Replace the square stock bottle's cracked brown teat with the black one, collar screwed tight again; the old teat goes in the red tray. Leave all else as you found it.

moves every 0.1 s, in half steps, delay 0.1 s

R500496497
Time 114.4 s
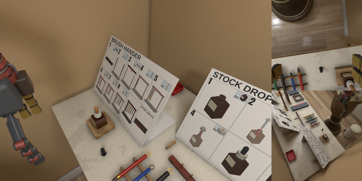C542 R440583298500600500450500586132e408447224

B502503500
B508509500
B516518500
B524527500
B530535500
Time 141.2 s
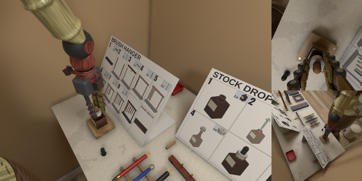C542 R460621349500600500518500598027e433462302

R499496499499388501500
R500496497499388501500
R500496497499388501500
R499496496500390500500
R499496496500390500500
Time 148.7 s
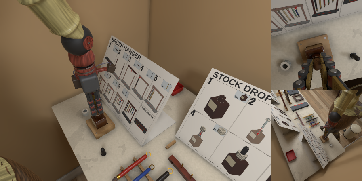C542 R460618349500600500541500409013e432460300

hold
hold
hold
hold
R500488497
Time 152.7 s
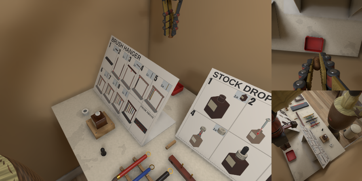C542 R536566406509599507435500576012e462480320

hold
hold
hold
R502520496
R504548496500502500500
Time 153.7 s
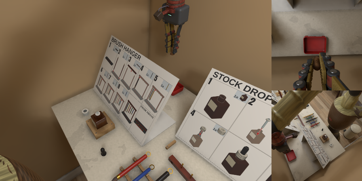C542 R540592407509599507440500580012e467492325

R513598496503502500500
R513598496
R513596496501502499500
R511584498501502499500
R507568499501502499500
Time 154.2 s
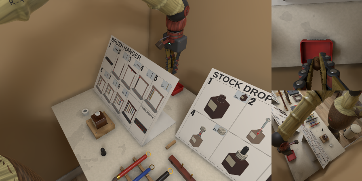C542 R543619407509599507441500581012e473508329

R506550497501502499500
R503534497501502499500
R502514496
hold
hold
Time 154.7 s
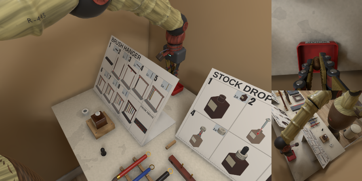C542 R544628407509599507442500582012e474513330

hold
R500516500
R503534500
R503544500
R504538502
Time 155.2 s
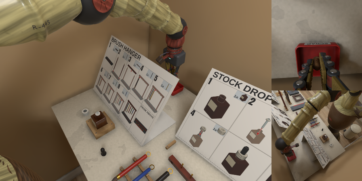C542 R545635408509599507442500582012e475519332

R503530500
R501518499501500499512
R499506499
R497504497
hold
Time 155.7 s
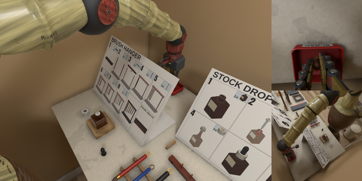C542 R546639408510599507442500582013e476523332

hold
hold
hold
hold
hold
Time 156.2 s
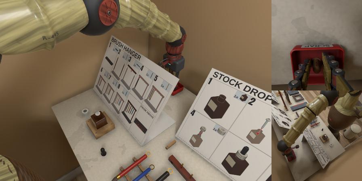C542 R546640408510599507442500582024e476523332

hold
R496472496
R495444494
R493414493
R489402488
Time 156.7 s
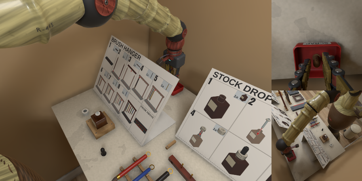C542 R545630408510599507442500582024e475515331

R491392490
R488390490
R488390490
R489390491
R489390488
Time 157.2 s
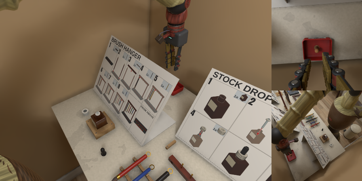C542 R542602406510599508442499582024e469496325

R486392485
R476398473
R462406459499498501500
R449422441499486501500
R442436431496472501500
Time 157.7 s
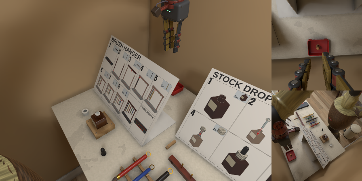C542 R534577397510599508439499579024e460476315

R435454424493460501500
R434464422493452501513
R431474419491446502500
R430478418490442501500
R430484418490438501500
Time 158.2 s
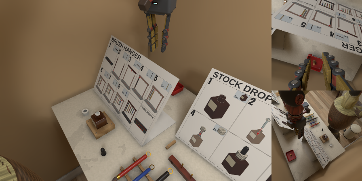C542 R516569376507600506411504544028e447458299

R427490418491434502500
R429494416493432504500
R429498416493430504500
R429502416491428502500
R429508416493426504500
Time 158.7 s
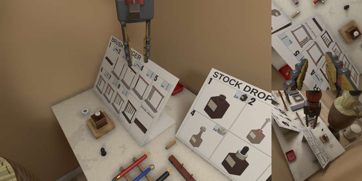C542 R497568354504600503402504482037e433448284

R430514418493424504500
R431524419494424503500
R434534422496426504500
R437544425496430504500
R443558432497432503500
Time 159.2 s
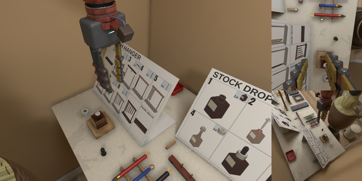C542 R479576333501600500436501423037e423444272

R447568440499434501500
R455578449499438501500
R464586457500440500500
R473594468500444500500e537524537
R480598475500450500500e547530549
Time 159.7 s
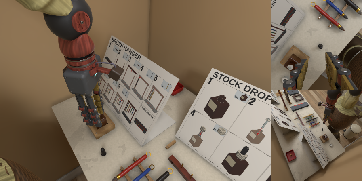C542 R469599321500600500489500401037e425448274

R487600482500458500500e556540558
R493596490500464500500
R496584496501478499500
R497570497
R499552496
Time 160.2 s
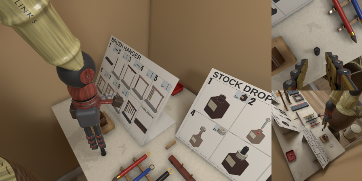C542 R467624319500600499515499401037e438459289

R500536497
R499518496
hold
hold
R503510497501500501489
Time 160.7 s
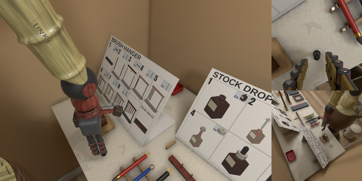C542 R467630319500600500515500401037e441463292

R507526499
R504536499
R500538497
R497530497
R497520497
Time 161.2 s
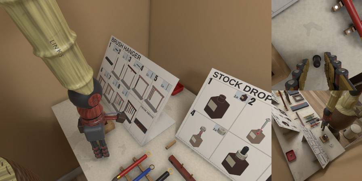C542 R468639319499600500515500401026e447470297

R500510497
R500502497
hold
R499496499500500500474
hold
hold
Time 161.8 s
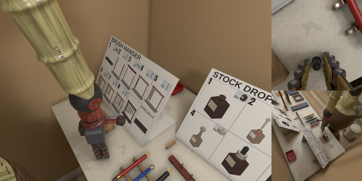C542 R468641319500600500515500401026e448471298

hold
hold
hold
hold
hold
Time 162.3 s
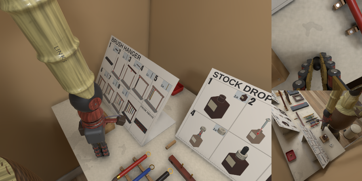C542 R468641319500600500515500401013e448471298

hold
hold
hold
R500496497500500500503
hold
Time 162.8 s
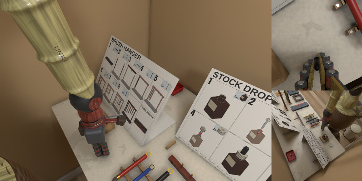C542 R468641319500600500515500401008e448471297

hold
R499498499
hold
hold
hold
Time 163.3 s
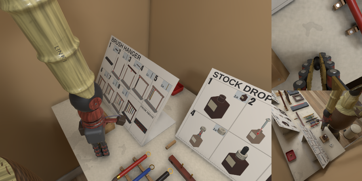C542 R468641319499600500515500401012e448471298

R500476497
R500452497
R500426500
R497412503
R495406515
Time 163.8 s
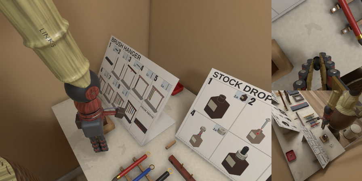C542 R468627319500600500515500401013e440461290

R492410529
R486426553
R481446571
R478472580
R478492580
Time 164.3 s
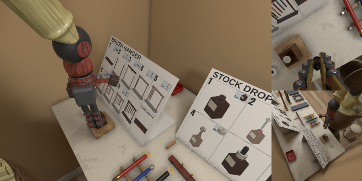C542 R463610334500600500515500401013e430454288

R482502569
R484502553
R487504536
R492506521
R497504508
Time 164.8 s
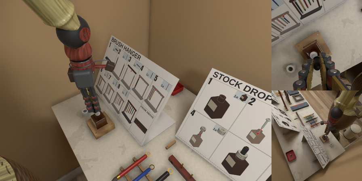C542 R460612348500600499515499401013e430457296

hold
hold
hold
R501502499
R504504502
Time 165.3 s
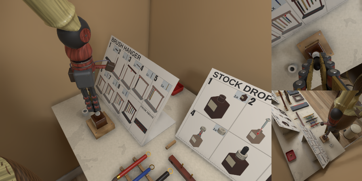C542 R460612348499600500515500401013e430457297

R504506502
R504506502
R501508499
R500508497
R499508496
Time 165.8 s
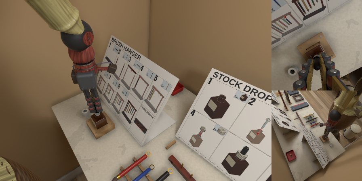C542 R461615349499600500515500401013e432459299

R499508499
R499508499
R500506497
R500502497
hold
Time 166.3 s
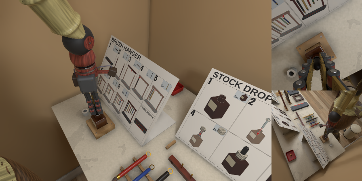C542 R461618349499600500515500401013e433460300

hold
R499498496501500499516
hold
hold
hold
hold
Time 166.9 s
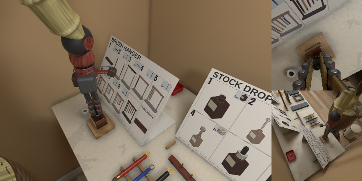C542 R461618349500600500515500401020e433460300

hold
R499496499
hold
R499484499
R500462497
R491442505
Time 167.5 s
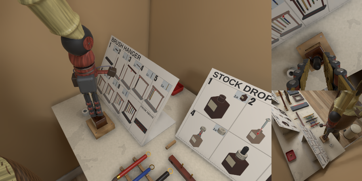C542 R461616349500600501515501401029e431458298

R474432522
R452444542497500500519
R434470558
R431506564
R435542557501500501500
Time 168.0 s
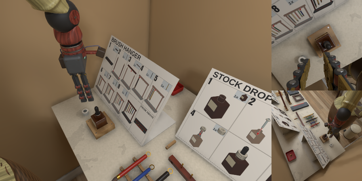C542 R449604359501600499515499401031e423455299

R450570540
R469586523
R483588511
R491580502
R494564497
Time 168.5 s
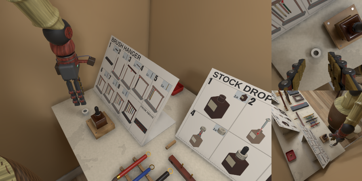C542 R440624368500600499515499401048e424468315

R499546496
R499528496
hold
hold
hold
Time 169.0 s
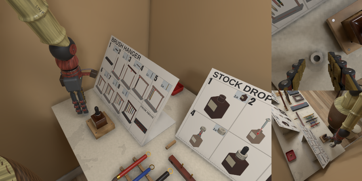C542 R439633368500600500515500401048e425473319

R500518497500500500492
R503538497
R503542497
R500532497
R497514497
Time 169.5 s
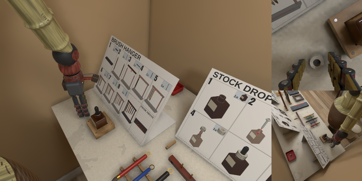C542 R440641368500600499515499401043e426479324

hold
hold
R500498497500500500460
hold
hold
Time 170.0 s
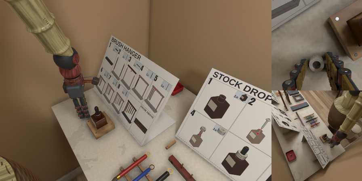C542 R440643368500600500515500401033e427479324

hold
hold
hold
hold
hold
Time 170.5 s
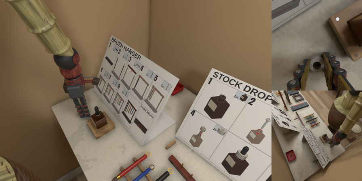C542 R440643368500600500515500401028e427479324

R500472497
R500442497
R500414497
R500400494500498500500
R509392492500492500500
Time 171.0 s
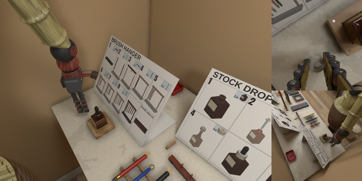C542 R440629368500600501515500401027e424468315

R516394485499486501500
R531406469499482501500
R549422453497480500500
R563452439497480500500
R568484432499480499500
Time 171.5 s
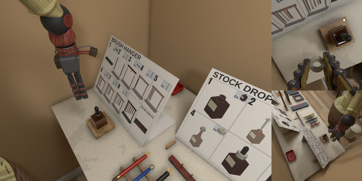C542 R448605360500600501529501404027e424455297

R561510439499484499500
R546522452499486499500
R525528474
R509528489
R500516497
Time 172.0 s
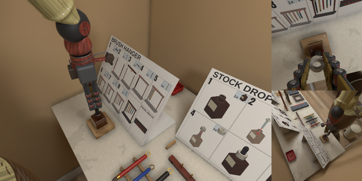C542 R460610349500600500540500408027e430456296

R499504496
hold
hold
R499498499
R500502500
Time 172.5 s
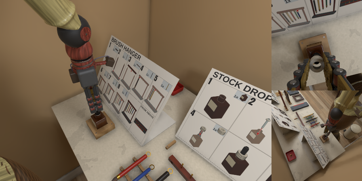C542 R460611349500600500540500408027e430457296

R500506500
R499508499
R499508496
R499508496
R500508497
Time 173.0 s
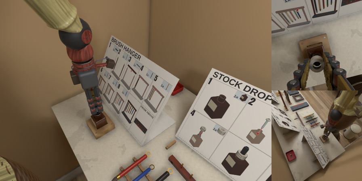C542 R460614349500600500540500408027e431458298

R499508499
R499508499
R497508497
R499508496
R499508496
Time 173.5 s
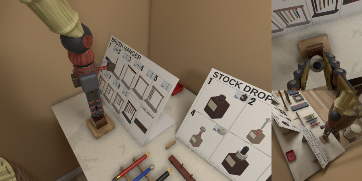C542 R460617349500600500540500408027e432460300

R500508497
R499508499
R499508499
R497506497
R499506496
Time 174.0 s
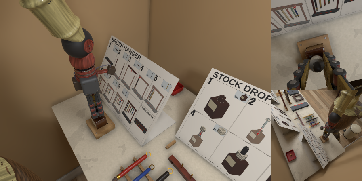C542 R460620349500600500540500408027e433462302

hold
R500496497
hold
hold
hold
hold
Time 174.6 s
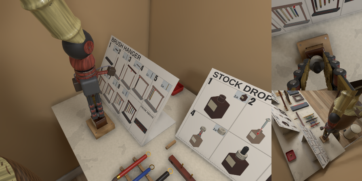C542 R460621349500600500540500408027e433462302

hold
R499498499500546500500
R499498499500592500500
R500498497500610500500
R500498497500612500500
R500498497500612500500
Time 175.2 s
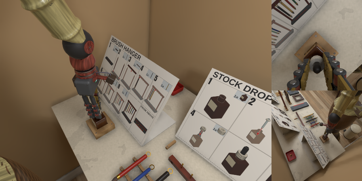C542 R460621349500600500466500406027e433462302

R500498497501610499500
R500498497501610499500
R499498499500612500500
R499498499500612500500
R500498497500610500500
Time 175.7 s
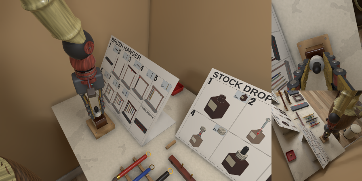C542 R460621349500600500402500482027e433462302

R500498497500612500500
R500498497500612500500
R499498499499610499500
R499498499499610499500
R500498497500612500500
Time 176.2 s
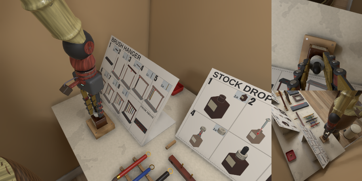C542 R460621349500600500435500576027e433462302

R499498496500612500500
R499498496500612500500
R500498497500612500500
R500498497500612500500
R499498499499610499500
